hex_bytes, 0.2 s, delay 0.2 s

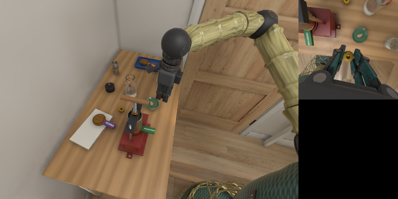R 94 466 403, -1 100 0, 41 0 91, 26. Camera 628, 5 78 62, 100 -7 0

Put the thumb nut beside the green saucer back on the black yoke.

9606CF63D7EC7EC44DFFF
